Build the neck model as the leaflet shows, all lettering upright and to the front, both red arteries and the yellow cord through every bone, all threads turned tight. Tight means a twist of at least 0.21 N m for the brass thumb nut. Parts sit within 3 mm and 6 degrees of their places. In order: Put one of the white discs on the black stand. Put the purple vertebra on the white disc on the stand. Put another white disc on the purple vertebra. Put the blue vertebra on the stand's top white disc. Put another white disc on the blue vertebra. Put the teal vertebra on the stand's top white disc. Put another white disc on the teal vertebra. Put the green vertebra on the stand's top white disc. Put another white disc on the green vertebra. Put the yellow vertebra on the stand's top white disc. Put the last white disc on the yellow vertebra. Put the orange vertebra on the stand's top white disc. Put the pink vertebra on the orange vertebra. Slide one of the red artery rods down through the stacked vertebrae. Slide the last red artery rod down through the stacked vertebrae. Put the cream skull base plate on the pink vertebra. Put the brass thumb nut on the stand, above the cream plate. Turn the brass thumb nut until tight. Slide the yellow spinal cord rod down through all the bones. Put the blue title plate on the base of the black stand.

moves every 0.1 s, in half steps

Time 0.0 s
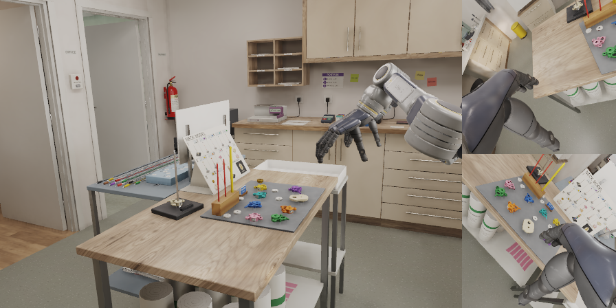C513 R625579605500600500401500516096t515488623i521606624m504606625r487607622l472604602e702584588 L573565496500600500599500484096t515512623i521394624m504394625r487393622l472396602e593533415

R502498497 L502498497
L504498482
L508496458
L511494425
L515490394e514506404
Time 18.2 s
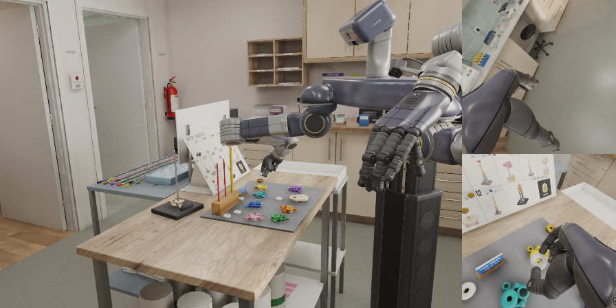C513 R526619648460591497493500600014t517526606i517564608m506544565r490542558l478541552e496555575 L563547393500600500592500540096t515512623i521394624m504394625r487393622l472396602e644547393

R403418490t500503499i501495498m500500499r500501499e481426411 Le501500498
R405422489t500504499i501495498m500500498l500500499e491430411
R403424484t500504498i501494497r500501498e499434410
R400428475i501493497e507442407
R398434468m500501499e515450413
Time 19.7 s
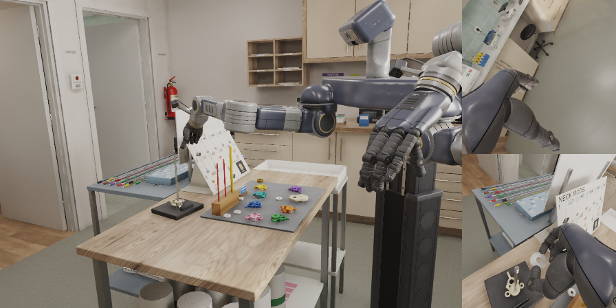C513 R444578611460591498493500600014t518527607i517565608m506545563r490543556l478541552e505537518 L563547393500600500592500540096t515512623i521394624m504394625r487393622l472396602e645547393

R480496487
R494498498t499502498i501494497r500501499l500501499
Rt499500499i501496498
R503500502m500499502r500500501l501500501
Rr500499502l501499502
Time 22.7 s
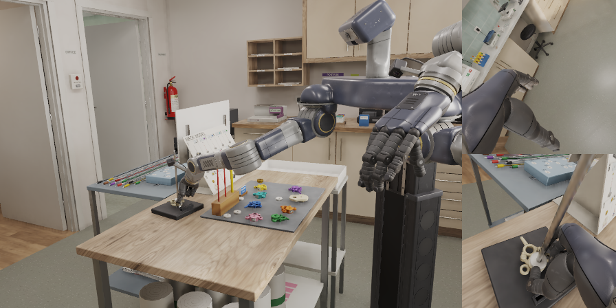C513 R438633607459591497493500600014t518525606i518565607m507544564r490543557l478541552e506568520 L563547393500600500592500540096t515512623i521394624m504394625r487393622l472396602e645547393

Rt499501499m500500502
Rt499502499i500496499
Ri500497499m500501500
Rt500501500i500499500m500500499
Rt500499500i500501500
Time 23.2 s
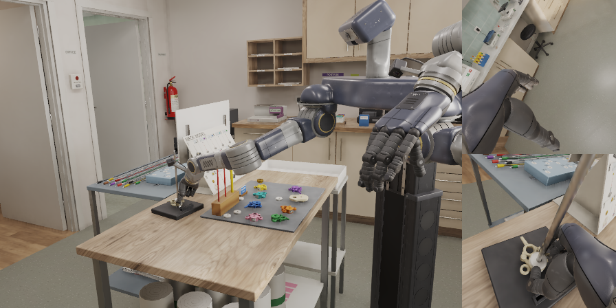C513 R438633606459591497493500600014t518526606i517565608m507545566r490542559l478541553e506568520 L563547393500600500592500540096t515512623i521394624m504394625r487393622l472396602e645547393

Rt500497501i500502500m500499500
Rt500496500i500503499
hold
Rt499500500i499503500m500500502r500499501l500499501
Rt499501500m500500505r500500503l500500502
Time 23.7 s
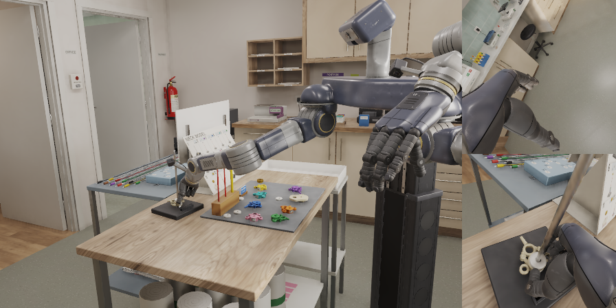C513 R438633606459591497493500600019t518522607i517568607m507544566r490542559l478540554e506568520 L563547393500600500592500540096t515512623i521394624m504394625r487393622l472396602e645547393

Rm500500506r500501504l500500502
Ri500501500m500500506r500500504l500500502
R503496502t499500500
R508486503l500500502
R516476502m500500501r500500502
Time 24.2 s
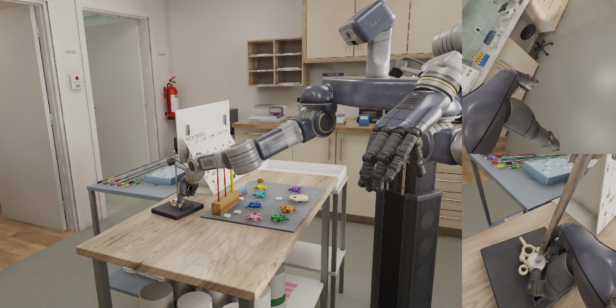C513 R439632607459591497493500600019t517523607i517570607m507544573r490541564l478540556e506567520 L563547393500600500592500540096t515512623i521394624m504394625r487393622l472396602e645547393

R533470503r500500502
R546468503r500499502l501499502e506470477
R543474503
R530482504
R516492502
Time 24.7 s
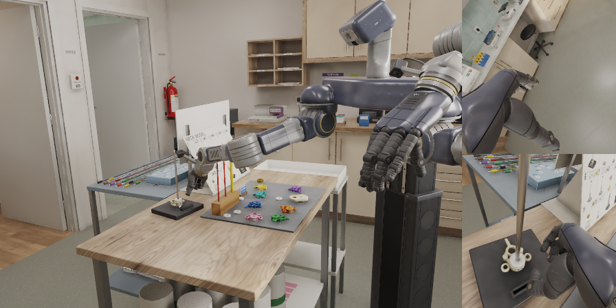C513 R448625607459591497493500600019t517523607i517570607m507544574r490541566l479539559e507561515 L563547393500600500592500540096t515512623i521394624m504394625r487393622l472396602e645547393

hold
hold
hold
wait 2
Rt500500501i499501502
Rt501495509i498508511
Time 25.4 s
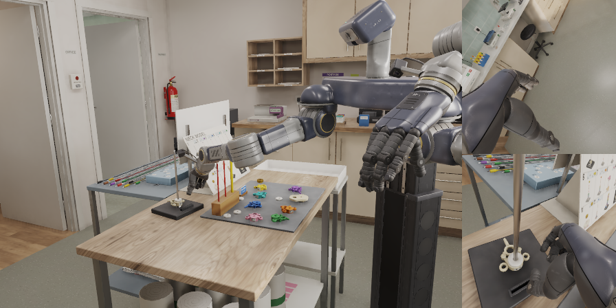C513 R449624607459591497493500600019t517523607i517571608m507544574r490541566l479539559e507561515 L563547393500600500592500540096t515512623i521394624m504394625r487393622l472396602e645547393

Rt502483516i497521517
Rt499471515i499528513
Rt500472507i501522505
Rt498481501
Rt498492499i500506499
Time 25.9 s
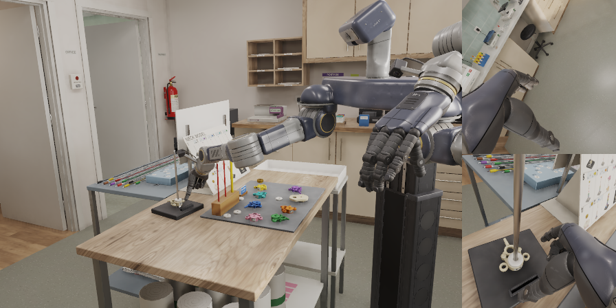C513 R449625607459591497493500600069t517489623i515602624m507544574r490541566l479539559e507561515 L563547393500600500592500540096t515512623i521394624m504394625r487393622l472396602e645547393

Ri500504499
hold
hold
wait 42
R507476513t500507501i500485502
R515450527t500511501i500481502
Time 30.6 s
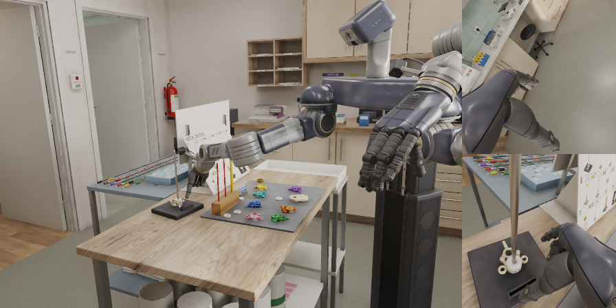C513 R450621609459591497493500600063t515492624i515597625m507544574r490540566l479539559e507560515 L563547393500600500592500540096t515512623i521394624m504394625r487393622l472396602e645547393

R523422541t500513501i500484501e483456515
R529400551t500512500i500495500e479442524
R532388556t500502500i500498500e478434528
R534386557t500505500i500492500m500500499r500500499e481432534
R534386557t500504500i500497500m500500501r499500500e482438542
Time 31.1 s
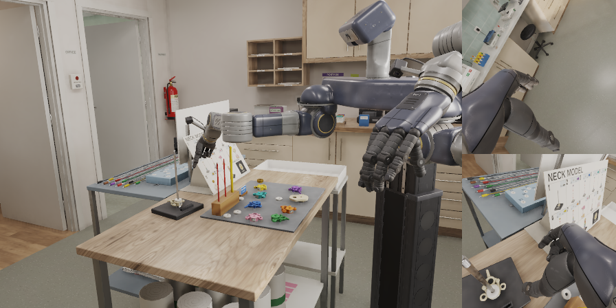C513 R457596621459591497493500600046t515503624i515585625m507544574r490540566l479539559e502545522 L563547393500600500592500540096t515512623i521394624m504394625r487393622l472396602e645547393

R535388558500502500500t500504500i500498500m499500500e487436543
R550396560500506500500t500509500i500495500m500500499r500500499l500500499
R567406560500510500500t500502500i500502500m499500500r501500500l500500501 L502500501
R588428557500518500500m500500501e496460538
R606450553500526500500m500500501r500500501e498470532
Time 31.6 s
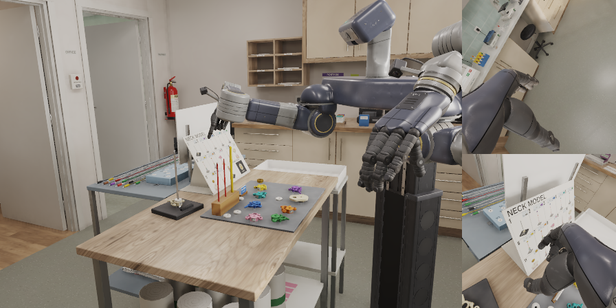C513 R473569637459591501502500600038t515510625i515583625m506544574r491540566l478539560e499530534 L563547393500600500592500540096t515512623i521394624m504394625r487393622l472396602e645547393

R618472547500532500500e496484528
R622490543500536500500e495494526
R624498539500536500500e492498532
R626502541500536500500e491500541
R626506538500540500500e493500545
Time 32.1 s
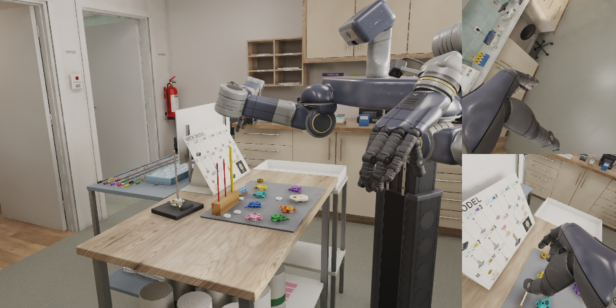C513 R510566651462591515538500593040t515509624i515585625m506544574r490540566l478539560e498527544 L563547393500600500592500540096t515512623i521394624m504394625r487393622l472396602e645547393

R624512534500544500500
R618530524500554500500
R608550514500562500500
R586564501501566498500e488578516
R569576490501568498500e492592504
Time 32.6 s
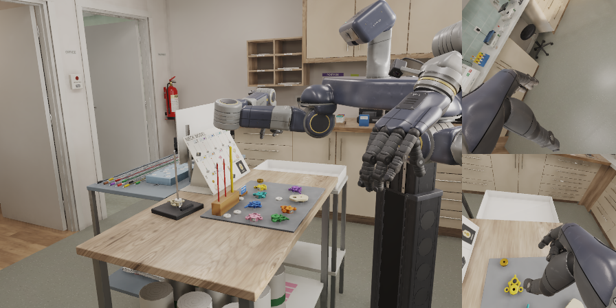C513 R539578655476591533581500559040t515509624i515585625m506544574r490540566l478539560e494539554 L563547393500600500592500540096t515512623i521394624m504394625r487393622l472396602e644547393

R552582485500568500500e496602499
R545586482500570500500e503596502
R543588481500570500500e508586506
R543588481500570500500e512576517
R543590481500570500500e513564528
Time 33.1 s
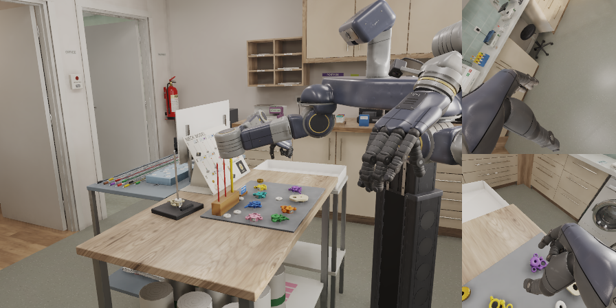C513 R552602650502591542600500497040t515509624i515585625m506544574r490540566l478539560e495563556 L563547393500600500592500540096t515512623i521394624m504394625r487393622l472396602e644547393

R540590481502570501500e515552540
R539588483502568501500e516542551
R539584483500566500500e517532559
R534568486500554500500e516522554
R525550491500540500500e514514544
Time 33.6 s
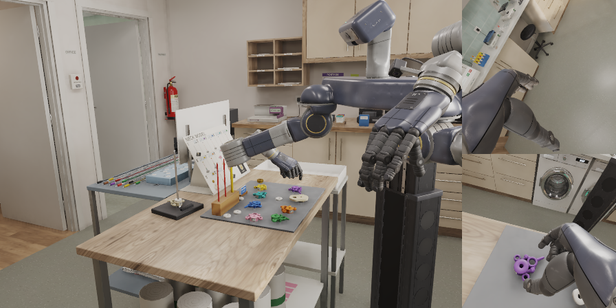C513 R562624645525590535582500442040t515509624i515585625m506544574r490540566l478539560e500575569 L563547393500600500592500540096t515512623i521394624m504394625r487393622l472396602e644547393

R514526496499522502500
hold
hold
hold
R507512508
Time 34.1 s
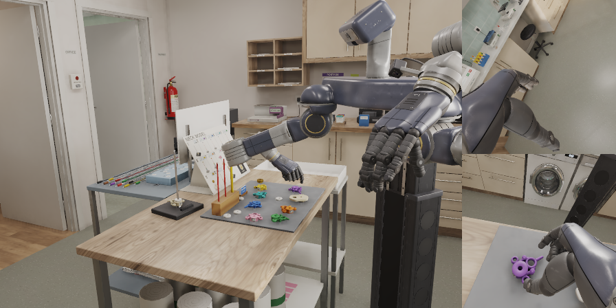C513 R563626644527591533578500437040t515509624i515585625m506544574r490540566l478539560e501575572 L563547393500600500592500540096t515512623i521394624m504394625r487393622l472396602e644547393

R512526517
R514536521502498501500
R512540517
R508536509
R505530504e506508505
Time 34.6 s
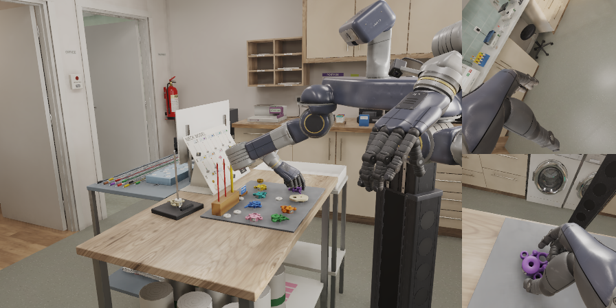C513 R566636648526591534578500438040t515509624i515585625m506544574r490540566l478539560e504580576 L563547393500600500592500540096t515512623i521394624m504394625r487393622l472396602e644547393

R502516501
hold
R502500501
hold
Rt500504500i500496500
Rt500512500i500488500
Rt500512500i500488500
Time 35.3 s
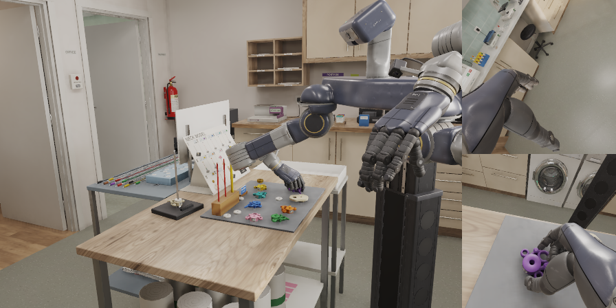C513 R566637648526591534578501438030t515516625i515578625m506544574r490540566l478539560e504580576 L563547393500600500592500540096t515512623i521394624m504394625r487393622l472396602e644547393

Rt500510500i500488500
Rt500502500i500499500
Rt500502499i500495499m500500499r500500499l500500499
Rt501506498i501491498m500500497r500500497l501500497
Rt501510498i501488498
R502496501i501490498m500500497r500500497
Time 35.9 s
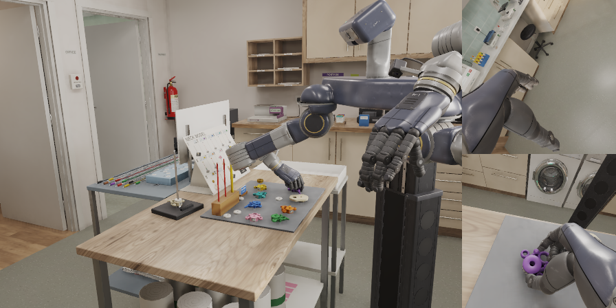C513 R566637648526591534578501438026t515518624i515574625m506544572r490540564l479539558e504580576 L563547393500600500592500540096t515512623i521394624m504394625r487393622l472396602e644547393

R503476500t500512498i501489498m500500497r500500497l501500497
R498452499500496500500m500500497
R478432493500480500500m500500497r500500497e477472464
R457420487500462500500m500500497r500500497l500500498e470468431
R441418481500446500500e475472406
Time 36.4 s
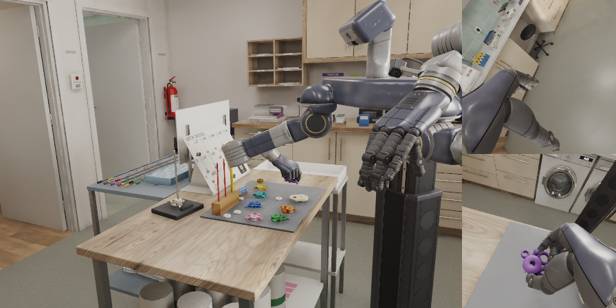C513 R561623647520591537587501451025t515518624i515573625m506544567r491540560l479539554e500575568 L563547393500600500592500540096t515512623i521394624m504394625r487393622l472396602e644547393

R433424478498438499500m500500497r500501497l500500498e482474394
R428426479500434500500e490470396
R429428480500434500500e497466401
R431428481501434498500m500501498r499501499l500501499e503462408
R428428481500434500500e506454418
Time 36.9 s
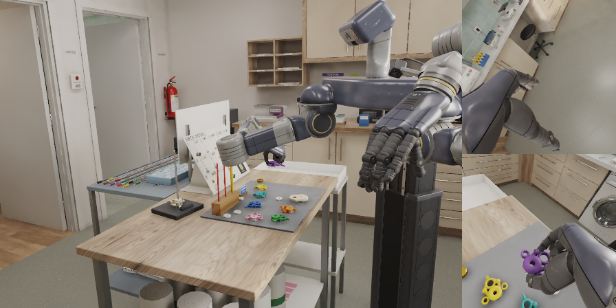C513 R540602641495590542599500511026t515518624i515573625m506544564r490541557l479540552e497566541 L563547393500600500592500540096t515512623i521394624m504394625r487393622l472396602e644547393

R427426483500434500500e509448431
R427426483500434500500t501512498r500501499l500501499e510442442
R427432483500434500500e512440449
R428436484500434500500e512434459
R427442486500434500500e513426464
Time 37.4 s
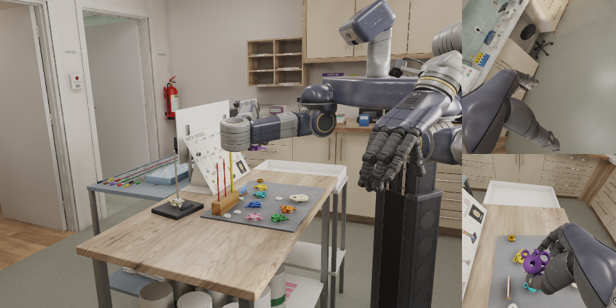C513 R520584636473590533578500563026t515518624i515573625m506545563r490542556l478541551e500549525 L563547393500600500592500540096t515512623i521394624m504394625r487393622l472396602e645547393

R427450486500434500500e514424476
R426456485500434500500e514428488
R426462485500434500500e512432497
R424470486500432500500e510432510
R424476486500432500500
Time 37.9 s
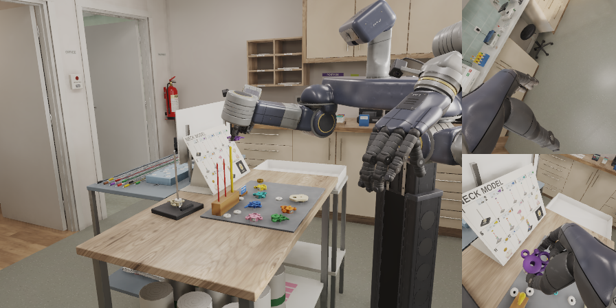C513 R497571630458591508519500598026t515518624i515573625m506545563r490542556l478541551e504529524 L563547393500600500592500540096t515512623i521394624m504394625r487393622l472396602e644547393

R424482486500434500500e494474531
R424488486500434500500e486490540
R423494488500434500500e479506550
R421500487499432502500e479502555
R423506485500432500500
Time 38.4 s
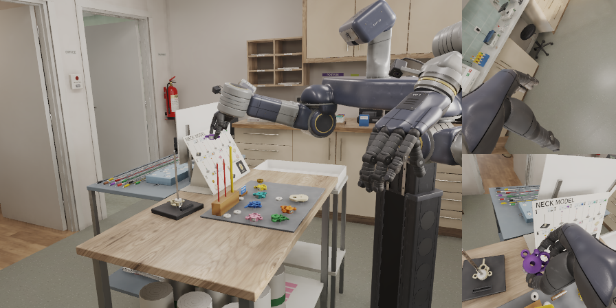C513 R475568624462591482457500590026t515518624i515573625m506545563r490542556l478541551e500525535 L563547393500600500592500540096t515512623i521394624m504394625r487393622l472396602e645547393

R423508485499434502500
R421510484499434502500
R421512484500434500500e491500567
R421514484500434500500e493504571
R421512481497434500500e493512576
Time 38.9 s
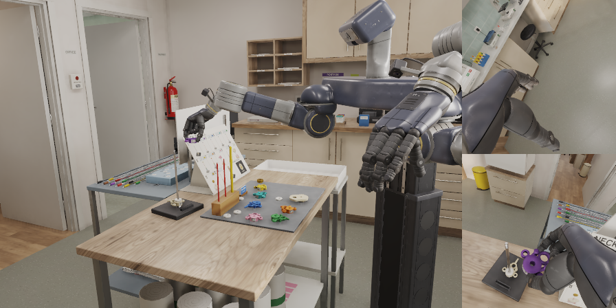C513 R455570619478591465415500553026t515518624i515573625m506545563r490542556l478541551e497524553 L563547393500600500592500540096t515512623i521394624m504394625r487393622l472396602e645548393

R422512482497436500500e497520579
R426512485500438500500e500524584
R440510486500450500500
R456508488497464500500
R478506493497480500500
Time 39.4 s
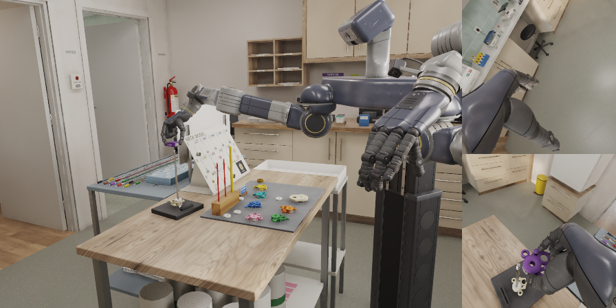C513 R435572614501591458400500497026t515518624i515573625m506545563r490542556l478541551e498530573 L563547393500600500592500540096t515512623i521394624m504394625r487393622l472396602e645547393

hold
R504500498500500500500
R504500498
hold
hold
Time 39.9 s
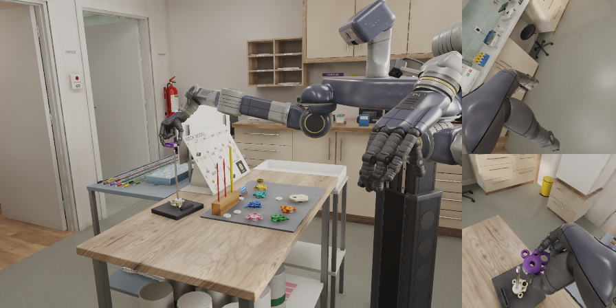C513 R434573614503591458400500494026t515518624i515573625m506545563r490542556l478541551e498531575 L563547393500600500592500540096t515512623i521394624m504394625r487393622l472396602e645547393

R510502485501500498500
R515502468502498497500
R512506469
R509514482
R505518494
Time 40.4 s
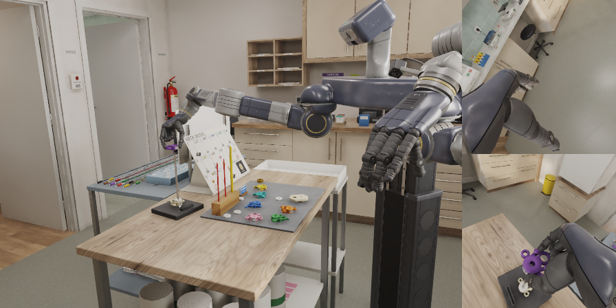C513 R436574608504591459400502493026t515518624i515573625m506545563r490542556l478541551e496531568 L563547393500600500592500540096t515512623i521394624m504394625r487393622l472396602e645547393

R502516501501500498500
R502510501
R503502500
hold
R503498500
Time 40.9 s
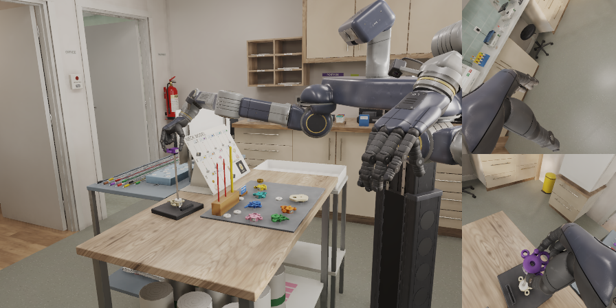C513 R436577608505591459400502493026t515518624i515574625m506545563r490542556l478541551e496532567 L563547393500600500592500540096t515512623i521394624m504394625r487393622l472396602e645547393

R503502500
R502520501
R502544501e497516500
R503570500e494528501
R503588500e493544499
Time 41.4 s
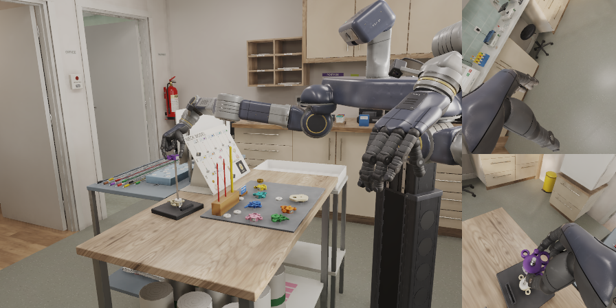C513 R436584608505591459400502493026t515518624i515574625m506545563r490542556l478541551e495536567 L563547393500600500592500540096t515512623i521394624m504394625r487393622l472396602e645547393

R502596501e495548503
R503598502e498548506
R504598501
R503594500
R503584500
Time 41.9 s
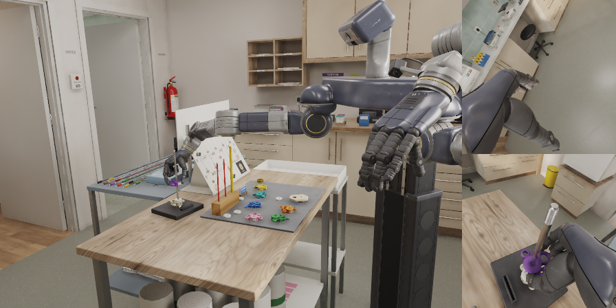C513 R436612608505591459400503493026t515518624i515574625m506545563r490542556l478541551e495550569 L563547393500600500592500540096t515512623i521394624m504394625r487393622l472396602e645547393

R504570501
R503550500e503524512
R503530500
R503512500
hold
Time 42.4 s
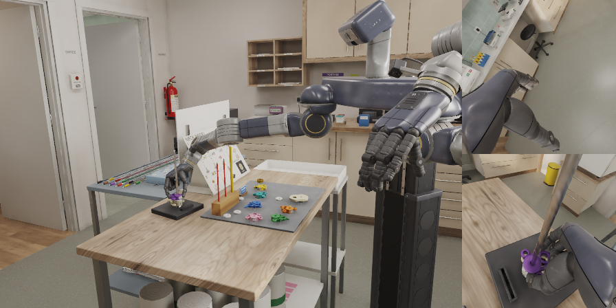C513 R436626608505591459400502493026t515519624i515574625m506545563r490542556l478541551e496556571 L563547393500600500592500540096t515512623i521394624m504394625r487393622l472396602e645547393

hold
hold
Rt501510499i502488498r500501500l500501500
Rt501506500i501494500
Rt500494502i500508502m500499503r500500501
Rt500480502i500523501m500499507r500499502l500499501
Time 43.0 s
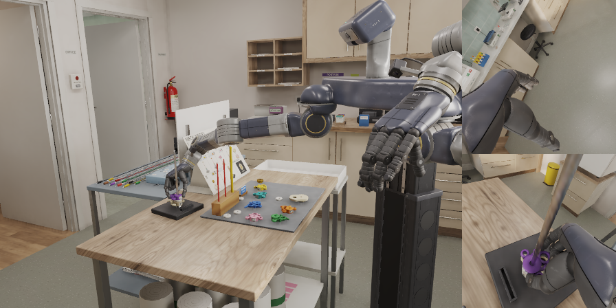C513 R436626608505591459400502493027t515518625i515575626m506544563r490543556l478542551e496556571 L563547393500600500592500540096t515512623i521394624m504394625r487393622l472396602e645547393

Rt500473499i500528498m500499509r500499505l501498505
R502498501m500499508r500498508l501498507
Rt500487497i500511497m500500505l500499504
Rr499500503l500500502
Rr500500502l500500502
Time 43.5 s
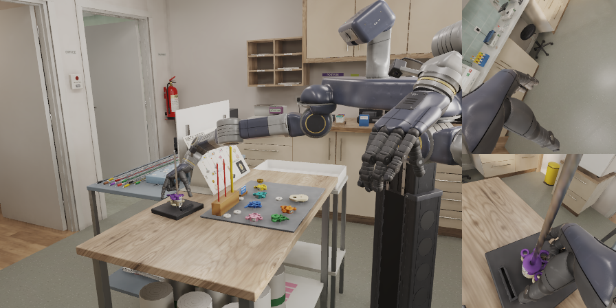C513 R437627608505591459400502493071t515488623i515605624m506543574r490541565l478540558e496556571 L563547393500600500592500540096t515512623i521394624m504394625r487393622l472396602e645547393

hold
hold
Rl501499501
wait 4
R503492500e500494500 L502492501e498492499
R503478500e500480500 L502478501e498478499
R502464501e500466500 L503464500e498464499
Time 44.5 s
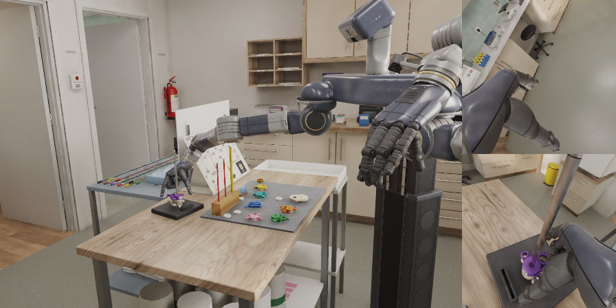C513 R437623608505591459400502493071t515488623i515605624m506543574r490540566l479539560e496554571 L563544393500600500592500540096t515512623i521394624m504394625r487393622l472396602e644545393

R502454501e498460499 L504454501e497456498
R503454500e500464497 L504456501e496460499
R503458500e500462497 L503458500e497460498
R503466500e502466501 L503466500e498466499
R503464500e502464501 L502464501e498464499
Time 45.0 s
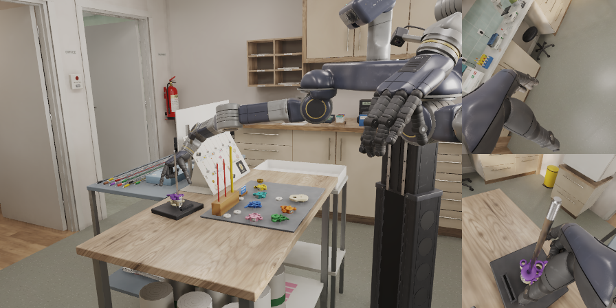C513 R436613608505591459400502493071t515488623i515605624m506543574r490540566l479539560e496544571 L563533393500600500592500540096t515512623i521394624m504394625r487393622l472396602e644534392

R503456500e500458500 L502456501e498456499
R502454501e500458500 L503456500e498456499
R502458501e500460500 L504460501e498460499
R503464500e500466500 L504466501e500464500
R503466500e502466501 L503466500e500466500
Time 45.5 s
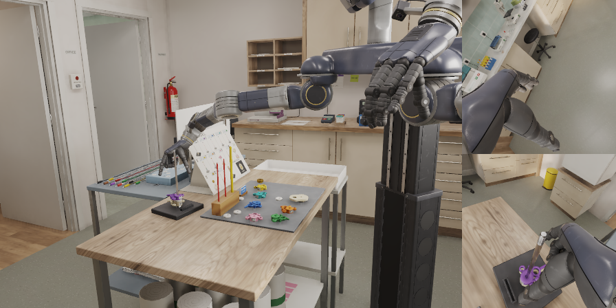C513 R436602608505591459400502493071t515488623i515605624m506543574r490540566l479539560e496533571 L563522393500600500592500540096t515512623i521394624m504394625r487393622l472396602e644523392

R503472500e502468504 L503472500e502470501
Re501484506
R502496501
L502498501
hold
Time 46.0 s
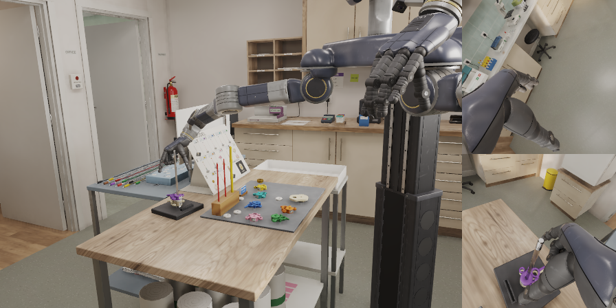C513 R437598608505591459400502493071t515488623i515605624m506543574r490540566l479539560e496528571 L563519393500600500592500540096t515512623i521394624m504394625r487393622l472396602e645519393

hold
hold
hold
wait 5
R507494523499498502500t500502501i500494502
R515494545499496502500t500510501i500484500
